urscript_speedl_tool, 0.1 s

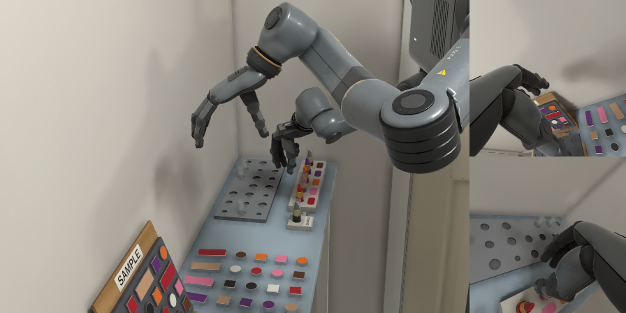R 101 723 1499, 0 100 0, -46 0 89, 27, tips 16 25 124, 25 68 125, 6 69 125, -13 40 66. L -25 457 1093, 0 100 0, 100 0 6, 96, tips 17 13 122, 29 -106 123, 6 -107 125, -18 -107 121. Base. Camera 821, -2 42 91, 100 4 0

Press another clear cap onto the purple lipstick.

speedl(in_tool([0.231, -0.008, 0.059, 0.00, 0.00, 0.00]), a=5) # right
rq_move(183) # right
set_thumb([0.000, 0.000, 0.000]) # right
set_index([0.000, 0.000, 0.000]) # right
set_middle([0.000, 0.000, 0.000]) # right
set_ring([0.000, 0.000, 0.000]) # right
speedl(in_tool([0.000, 0.000, 0.000, 0.00, 0.00, 0.00]), a=5) # left
rq_move(0) # left
set_thumb([0.000, 0.000, 0.000]) # left
set_index([0.000, 0.000, 0.000]) # left
set_middle([0.000, 0.000, 0.000]) # left
set_ring([0.000, 0.000, 0.000]) # left
set_base([0.000, 0.000, 0.00])
